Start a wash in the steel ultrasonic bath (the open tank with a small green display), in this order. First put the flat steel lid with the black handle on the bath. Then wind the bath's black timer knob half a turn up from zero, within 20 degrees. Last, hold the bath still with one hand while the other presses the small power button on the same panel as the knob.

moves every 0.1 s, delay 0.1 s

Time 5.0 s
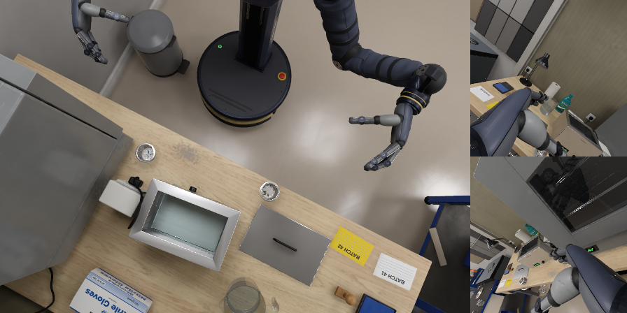C583 R422698350584527452446523419096t515488623i521606624m504606625r487607622l472604602e416748432 L576695283407525474476510596096t515512623i521394624m504394625r487393622l472396602e590749363

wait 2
Li501500500r500511501l500502501
Li502500500m501500500r500542494l502524507
Li502500500m502500500r502563467l506554496
Lr503550448l507560468
Ll505537455
Ll501510466
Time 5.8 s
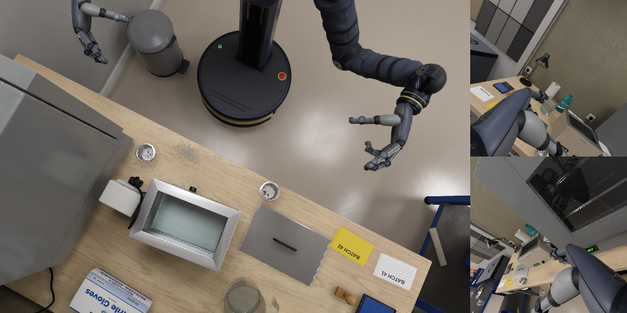C583 R422698350584527452446523419096t515488623i521606624m504606625r487607622l472604602e416748432 L576695283407525474476510596096t515512623i523395624m506394625r489458590l477451597e590749363

Ll500500486
Lt500499500i500502501m500501500r500499495l500499494
L497504494499500497500t500491501i500512501m500509500
L492510485496501493500t500489501i500514501m500512500
L487516476494501489500t500486501i501511500m500512500
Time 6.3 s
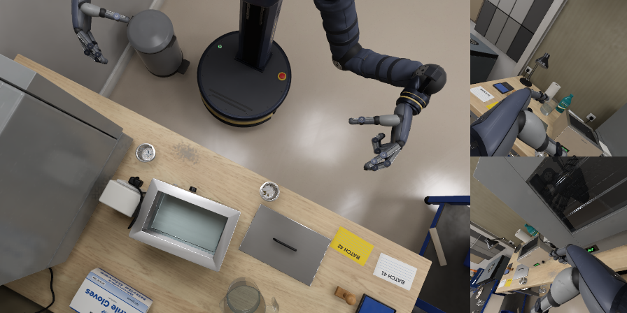C583 R422698350584527452446523419096t515488623i521606624m504606625r487607622l472604602e416748432 L576696282407526474476511596096t515509624i523399626m506397625r490460567l478461560e590749363

L484522470493501486500t500487500i501510500m500512500
L482524467492501484500t500487500i500511500m500512500
L482525467491501483500t500487500i500511500m500512500
L482525467491501483500t500488500i500511500m500512500
L482525467491501483500t500490500i500512500m500512500
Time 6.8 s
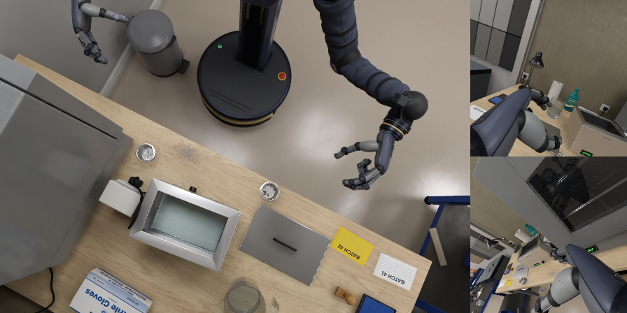C583 R422698350584527452446523419096t515488623i521606624m504606625r487607622l472604602e416748432 L567709265417547471485531594052t515486624i524421626m506419625r490460566l479461560e587748358

L482526467491501483500t500491500i500506500m500511500
L482526468491501483500t500498500i500505500m500505500
L482527468491501483500t500497500m500503500e490499487
L482527468491501484500t500498499i500503499m500502499
L482528468491501484500t501487497i499507498m500507498r500500498l500500498
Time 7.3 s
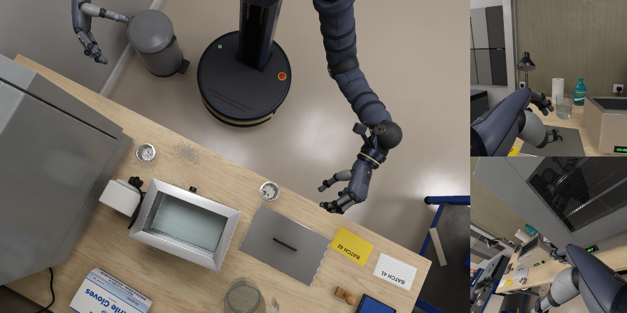C583 R422698350584527452446523419096t515488623i521606624m504606625r487607622l472604602e416748432 L559722249431564465499547588032t515478624i524431626m506431625r490460566l479461560e584747353

L482529469491501483500t500497499i500502499m500502499r500500499l500500499
L483529470491501483500t501491498i499504499m500504499r500500498l500500498
L483530471491501483500t499505502i500496501m501496501r500500501l501500501
L483532471491501483500
L484533472491501484500
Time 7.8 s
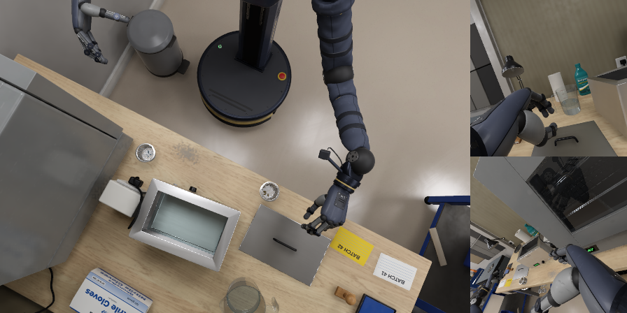C583 R422698350584527452446523419096t515488623i521606624m504606625r487607622l472604602e416748432 L550738232452575456517558580019t516469623i523435624m506435624r490460565l479461558e580746346

L485533475491501484500
L487533478492501485500t500501500
L490530483494500489500
L494526489
L496517494499500499500
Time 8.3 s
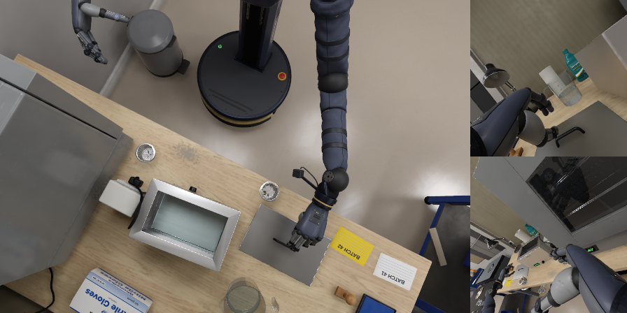C583 R422698350584527452446523419096t515488623i521606624m504606625r487607622l472604602e416748432 L544755219471579446535561571028t515475625i523431625m507431625r490460566l479461560e575743339

L499507498
hold
hold
L500501500t500499500
L498510497t500494500i500504500m500504500
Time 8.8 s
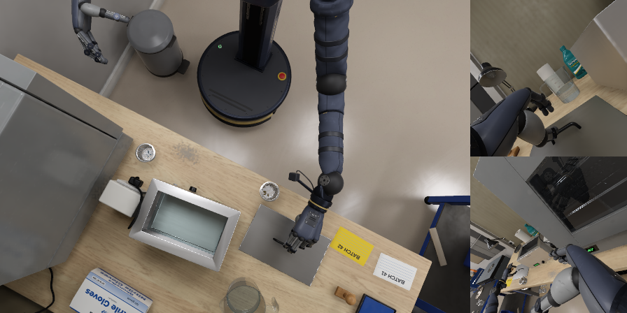C583 R422698350584527452446523419096t515488623i521606624m504606625r487607622l472604602e416748432 L543760218472579445536562570029t515475624i523431625m507431625r490460566l479461560e574743339

L497519493
L496523490i500505500m500504500
L496523490i500501500m499500500
L496519491t501494498i500503499m499503499r500500499l500500499
L496513493t500499500i500501500m500501500r499500500l499500500
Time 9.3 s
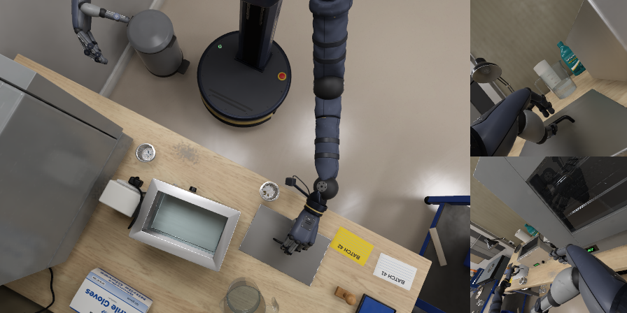C583 R422698350584527452446523419096t515488623i521606624m504606625r487607622l472604602e416748432 L541769214472579445536562570018t515469625i523436625m507435625r490460566l479461560e571742335

L498506496t500496499i500502500m500502500r500500499l500500499
Lt500493498i500503499m500503499r500500497l500500497
Lt500504501i500500501m500501501r500500501l501500501
Li500502501m500502501
Li500503501m500503501l500500502
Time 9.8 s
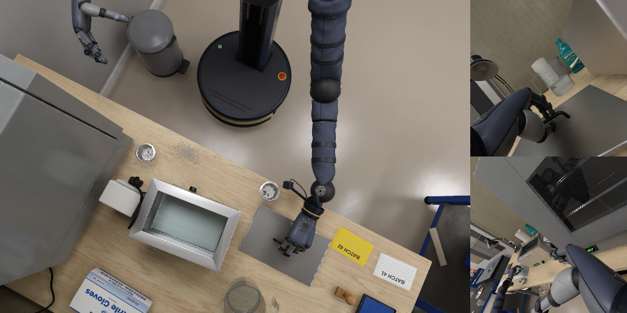C583 R422698350584527452446523419096t515488623i521606624m504606625r487607622l472604602e416748432 L540773212472579445536562570010t515463623i523439625m506439624r490460564l479461558e568740333

L500501500t499504501i500506500m500505500
Li500506500m500505500
Li500507500m500505500
Li500506500m500505500
Lt500502501i500503499m500501500
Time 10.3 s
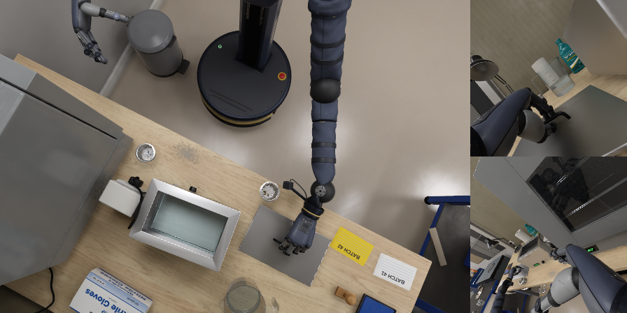C583 R422698350584527452446523419096t515488623i521606624m504606625r487607622l472604602e416748432 L540772212472579445536562570005t516465624i524446626m506444626r490460566l478461560e568740332

Lt500498500i499503498m500501499r500500499l500500499
Lt500493498i499505498m500503498r500500497l501500497
Lt501491498i499504498m500503498
Li499503498r500500497l501499497
Lt501493498i499503498r500500497l501499497
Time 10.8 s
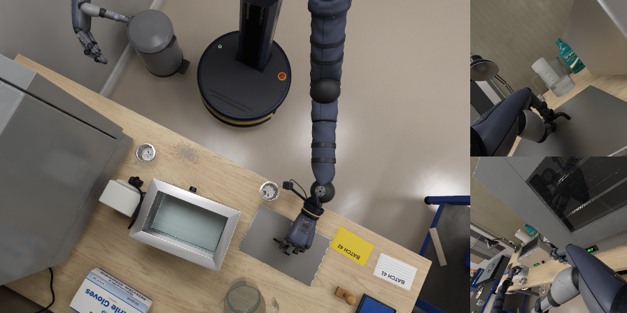C583 R422698350584527452446523419096t515488623i521606624m504606625r487607622l472604602e416748432 L540772212472579445536562570001t515464624i524449626m506448624r490460564l479461557e568740332

Li499503498r500500497
Li499503498r500500497l500500498
hold
Li500503498r500499497l500500498
Rt518509502i501507497m500503500r500501500
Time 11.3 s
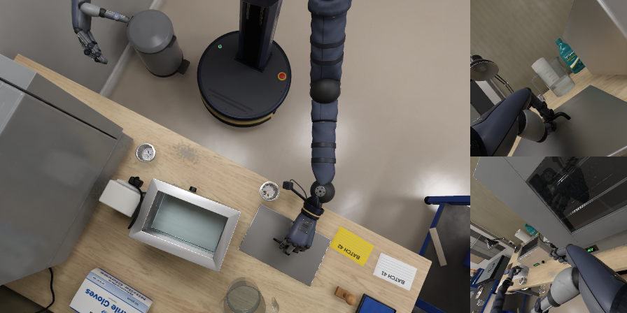C583 R422698350584527452446523419096t515488623i521606624m504606625r487607622l472604602e416748432 L540772212472579445536562570000t515464624i523449626m506448624r490460560l479460554e568740332

Rt548539497i502520490m500516497r499508497l499502499
Rt558569479i504529482m500529491r498521491l496506496 Li499503498r500499499l500499499
Rt536587459i505530476m500537482r497525486l492512490
Rt497577456m501529481r496526482l491514488
Rt480547472l492513487 Li499503498r499499499l500499499
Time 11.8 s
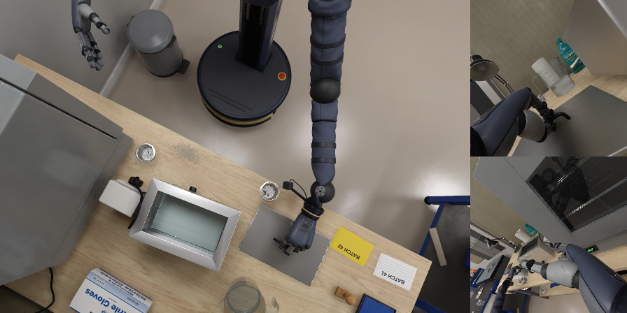C583 R422698350584527452446523419066t579554604i525634607m504637616r485627613l468610599e416748432 L540772212472579445535562570000t515464624i524449626m506448624r490459557l478459552e568740332

Rt484520489i500503496m500505494r499506495l496505494
Rt492504500i497493507m499494506r500498501l498502497
Rt495489508i491463523m499457522r501474516l500493506 Lt500493497i499503498r500499499
Rt488474512i492431525m500410508r503431514l505460515
Rt478461507i496423513m502407469r506408479l513428495
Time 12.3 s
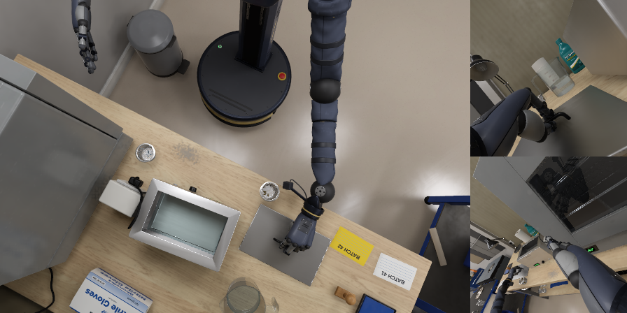C583 R422698350584527452446523419020t558598581i522628613m504638615r483634608l461617592e416748432 L540772212472579445536562570000t515464624i523449626m506448624r490458556l478458551e568740332

Rt469456497i499450501m503442449r506431452l515432463
Rt477471493i499479497r503472456l503464456
Rt485483493i500494498l505493476
Rt494497494i500497499r501499493l504500494
Rt497497498i500495499r500500495l502501497 L500499500
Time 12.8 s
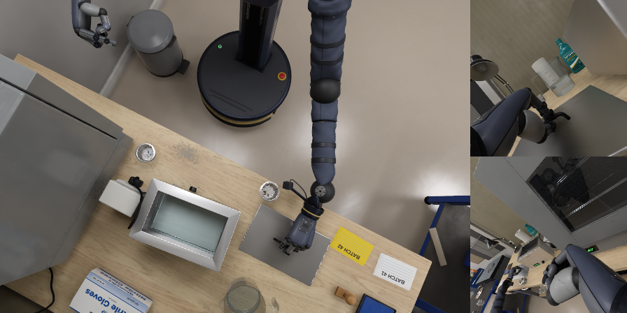C583 R422698350584527452446523419000t524547583i517553626m506544575r490540571l476538563e416748432 L540772212472579445536562570000t515464623i523449626m506448624r490457556l478458551e568740332

Ri500497499m500500499l501501497 L501488498
L502474494
L503458491t502491498i500500499e506492493
L503448491e505491491
Ri500502501 L501443492500499500500i501498500m500502499
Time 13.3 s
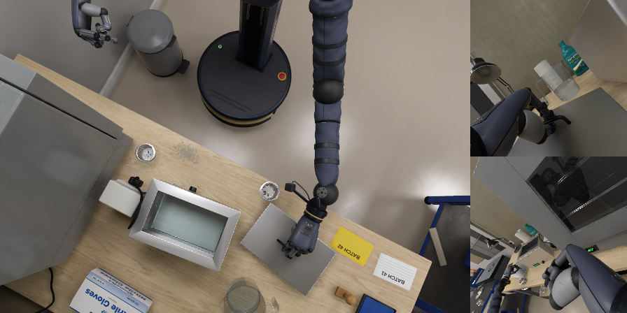C583 R422698350584527452446523419000t521544580i517546624m506544574r490540566l478539560e416748432 L541763210472579445536562570001t514465623i522452625m506448624r490457556l478458551e570738331

L500443493
L498443495500498500500
L494444499
L484448504500498500500
L472454509
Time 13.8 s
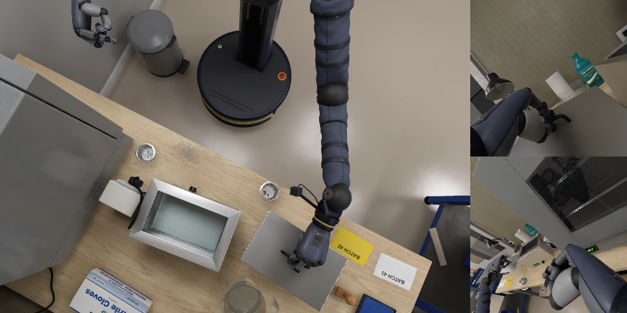C583 R422698350584527452446523419000t521544581i518548625m506544574r490540566l478539560e416748432 L540734207474579445534561571001t515465624i523450625m506448624r490457556l478458551e571733325

L460466514500498501500
L452476516e466506501
L448486517500498500500
L447491517
L447496518500498500500
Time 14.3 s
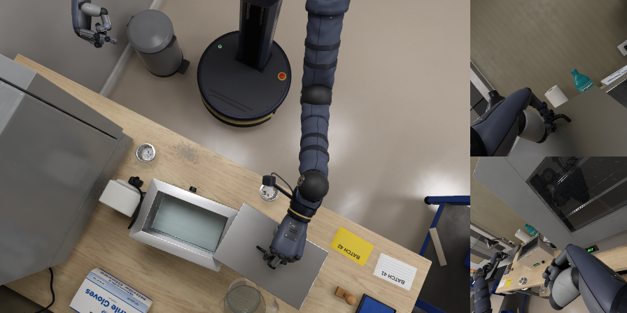C583 R422698350584527452446523419000t521544581i518548625m506544574r490540566l478539560e416748432 L517717214475579444531562573001t515465624i523450625m506448624r490457556l478458551e554735325

L447498519e475504507
L447499519499499500500e487500502
L447500518500498499500e493497498
L447501518500498500500t503491497m499503498e491494496
L448501517e490492494
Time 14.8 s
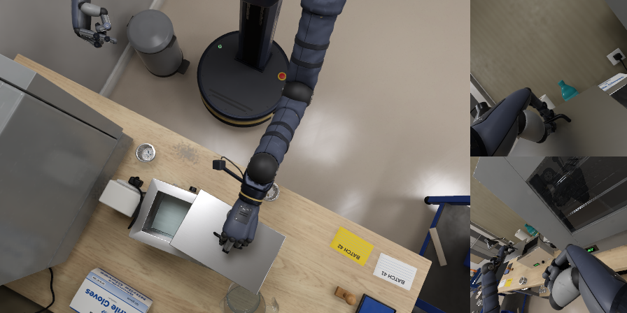C583 R422698350584527452446523419000t521544581i518548625m506544574r490540566l478539560e416748432 L491717223477579443529562573001t515465624i523450625m506448624r490457556l478458551e546735326

L452503516e490491493
L457503513500500500500e490490492
L466503510e492490493
L475502508t501491497i500499499m500501499e494492494
L487502504e497495496
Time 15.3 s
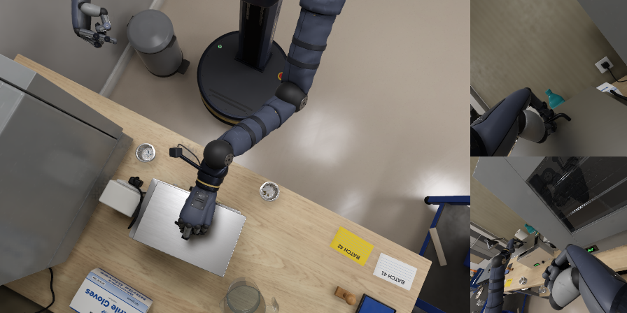C583 R422698350584527452446523419000t521544581i518548625m506544574r490540566l478539560e416748432 L467718230478579442528562573000t516465624i523450626m506449623r490457556l478458551e540730323

L496500502e499498498
hold
hold
hold
hold
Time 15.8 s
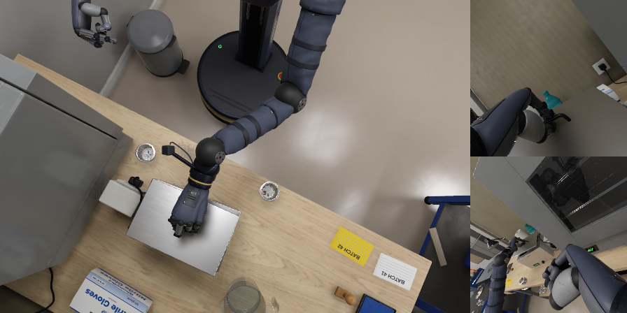C583 R422698350584527452446523419000t521544581i518548625m506544574r490540566l478539560e416748432 L464719231478579442528562573000t515464623i523450626m506448623r490457556l478458551e540729322

L500506500502498501500e502498498
L500512500504496502500e505497496
L501515500504496502500e506496495
L501514500504497502500e506497496
L501512500e504498498
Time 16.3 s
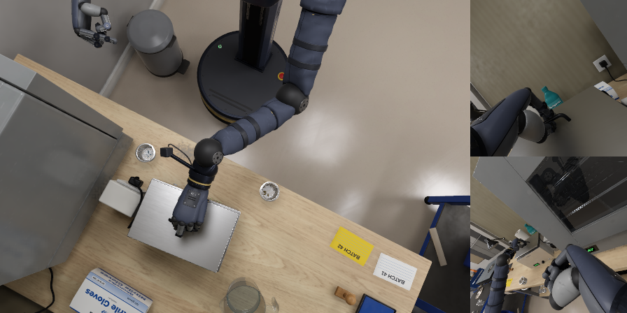C583 R422698350584527452446523419000t521544581i518548625m506544574r490540566l478539560e416748432 L463723231479581445524559577000t515464623i523450626m506448623r490457556l478458551e541728321

L500509500t501493498e502501500
L500505501t500498500m500501500
L500501501t500502500m500499500
L501499501t500503501i500498501m500498500
L501497501t500505500i500497501m500497500
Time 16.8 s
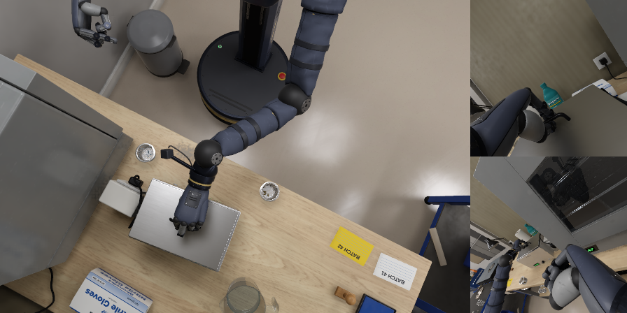C583 R422698350584527452446523419000t521544581i518548625m506544574r490540566l478539560e416748432 L464726231478581446522558578001t515464623i523449626m506448624r490457556l478458551e542728320

L502493503t500505500i500495501m500495500
L503489506t500506500i500489501r500501502l500501501
L504484509t500512501i500484500m500488501r500501504l500502504
L504480512t500509501i500484499m500489502l501503504
L505475513t500504501i501490499m500491502r500501506l501501505
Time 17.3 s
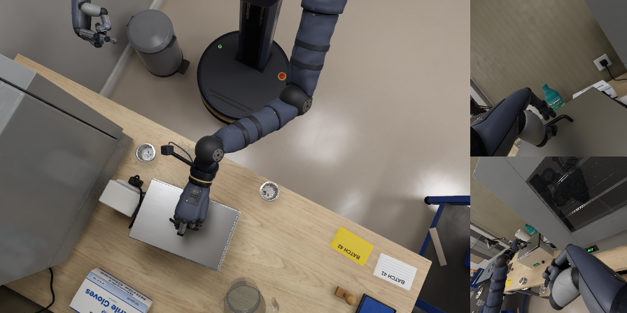C583 R422698350584527452446523419000t521544581i518548625m506544574r490540566l478539560e416748432 L465722234478581446522558579018t515472624i523440628m506440624r490458558l478459552e543728320

L506472514t500499500i501496499
L505473513r500501505l500500503
L504477511i500500499r500500502
L503486506r500500502l500500502
hold
